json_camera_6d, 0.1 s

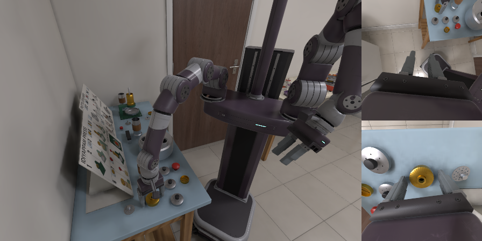R -123 332 740, -2 85 52, -84 27 -47, 80. L 322 113 549, -58 73 36, -11 -51 85, 34. Base. Camera 690, 2 -86 -52
{"right": {"position": [-0.123, 0.332, 0.740], "rotation": [0.543, 0.449, -0.709, -0.839, 0.270, -0.472], "gripper": 0.080}, "left": {"position": [0.322, 0.113, 0.549], "rotation": [-0.807, -0.457, -0.373, -0.105, -0.511, 0.853], "gripper": 0.034}, "base": [0.000, 0.000, 0.000]}

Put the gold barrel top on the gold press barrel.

{"right": {"position": [-0.123, 0.337, 0.743], "rotation": [0.544, 0.447, -0.711, -0.839, 0.266, -0.474], "gripper": 0.080}, "left": {"position": [0.322, 0.112, 0.549], "rotation": [-0.808, -0.457, -0.373, -0.105, -0.511, 0.853], "gripper": 0.034}, "base": [0.000, 0.000, 0.000]}
